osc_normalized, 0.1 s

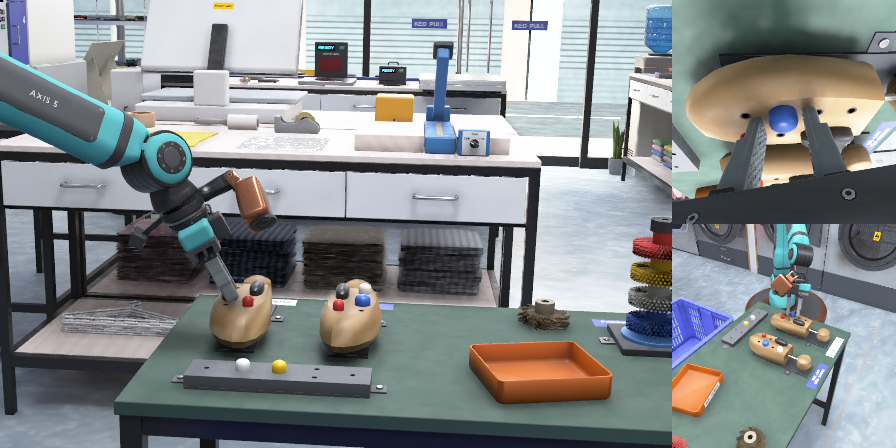R 561 320 82, 46 11 -88, -23 97 0, 32. Camera 787 -1028 489, -5 98 -22, 100 5 2

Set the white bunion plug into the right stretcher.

[-0.001, 0.000, 0.046, 0.000, 0.000, 0.000, 0.42]
